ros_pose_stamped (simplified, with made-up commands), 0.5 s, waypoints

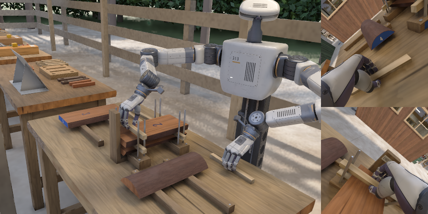R 669 -254 153, 11 3 -99, 98 -17 10, 15, tips 15 31 124, 20 62 125, 4 61 124, -12 60 121, -28 59 109. L 458 138 22, 4 -6 -100, -96 29 -6, 27, tips 15 -26 124, 21 -68 125, 4 -68 126, -12 -68 121, -28 -71 109. Base. Camera 1499 583 688, -73 -59 -35, -64 77 3
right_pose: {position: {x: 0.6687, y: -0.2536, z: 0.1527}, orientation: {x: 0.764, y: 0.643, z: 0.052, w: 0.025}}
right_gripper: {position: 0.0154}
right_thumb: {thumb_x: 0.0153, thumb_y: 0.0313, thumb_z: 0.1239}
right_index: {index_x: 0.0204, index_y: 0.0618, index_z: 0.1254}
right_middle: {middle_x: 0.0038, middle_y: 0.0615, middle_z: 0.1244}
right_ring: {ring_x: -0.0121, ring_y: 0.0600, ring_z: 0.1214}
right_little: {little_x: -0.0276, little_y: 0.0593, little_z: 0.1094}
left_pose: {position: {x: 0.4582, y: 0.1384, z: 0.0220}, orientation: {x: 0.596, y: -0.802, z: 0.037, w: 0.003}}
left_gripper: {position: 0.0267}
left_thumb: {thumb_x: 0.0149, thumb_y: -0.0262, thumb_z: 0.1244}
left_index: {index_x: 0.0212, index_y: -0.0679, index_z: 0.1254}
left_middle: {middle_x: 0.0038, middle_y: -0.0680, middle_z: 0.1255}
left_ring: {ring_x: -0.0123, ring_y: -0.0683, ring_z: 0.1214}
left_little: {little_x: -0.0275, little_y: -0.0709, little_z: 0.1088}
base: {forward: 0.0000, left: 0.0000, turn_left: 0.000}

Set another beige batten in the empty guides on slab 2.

right_pose: {position: {x: 0.6690, y: -0.2540, z: 0.1343}, orientation: {x: 0.764, y: 0.642, z: 0.053, w: 0.025}}
right_gripper: {position: 0.0003}
right_thumb: {thumb_x: 0.0135, thumb_y: 0.0443, thumb_z: 0.1199}
right_index: {index_x: 0.0203, index_y: 0.0547, index_z: 0.1232}
right_middle: {middle_x: 0.0040, middle_y: 0.0594, middle_z: 0.1231}
right_ring: {ring_x: -0.0119, ring_y: 0.0575, ring_z: 0.1204}
right_little: {little_x: -0.0275, little_y: 0.0591, little_z: 0.1094}
left_pose: {position: {x: 0.4585, y: 0.1385, z: 0.0152}, orientation: {x: 0.599, y: -0.800, z: 0.037, w: 0.004}}
left_gripper: {position: 0.0250}
left_thumb: {thumb_x: 0.0148, thumb_y: -0.0287, thumb_z: 0.1244}
left_index: {index_x: 0.0212, index_y: -0.0653, index_z: 0.1254}
left_middle: {middle_x: 0.0038, middle_y: -0.0649, middle_z: 0.1255}
left_ring: {ring_x: -0.0123, ring_y: -0.0663, ring_z: 0.1213}
left_little: {little_x: -0.0275, little_y: -0.0684, little_z: 0.1088}
base: {forward: 0.0001, left: 0.0003, turn_left: 0.000}
